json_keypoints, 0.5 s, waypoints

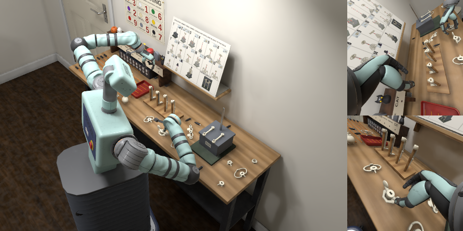R 373 97 63, -25 30 -92, 77 64 -1, 20, tips 13 17 105, 12 62 105, 6 37 62. L 404 425 250, 0 -1 -100, -82 57 0, 14, tips 13 -21 105, 13 -58 106, 6 -37 62. Base. Camera -156 -1137 1409, 31 66 -68, 91 -41 1
{"right": {"points": [403.1, 61.3, 173.0, 357.1, 84.0, 62.7, 388.0, 109.6, 62.4], "thumb": [12.7, 16.8, 104.6], "index": [12.5, 62.2, 105.4], "middle": [5.8, 36.7, 61.8]}, "left": {"points": [404.1, 425.7, 369.8, 389.8, 434.8, 249.8, 417.7, 415.3, 249.9], "thumb": [12.6, -21.0, 104.7], "index": [12.8, -58.5, 105.8], "middle": [5.6, -36.7, 62.4]}, "base": [0.0, 0.0, 0.000]}

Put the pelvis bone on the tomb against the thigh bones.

{"right": {"points": [383.9, 84.8, 141.3, 338.0, 108.1, 31.0, 369.2, 133.9, 30.9], "thumb": [12.7, 17.3, 104.7], "index": [12.4, 62.6, 105.4], "middle": [5.7, 36.7, 62.0]}, "left": {"points": [403.9, 426.4, 369.6, 389.8, 435.3, 249.6, 417.6, 416.0, 249.7], "thumb": [12.8, -21.2, 104.7], "index": [12.8, -58.4, 105.7], "middle": [5.6, -36.8, 62.5]}}
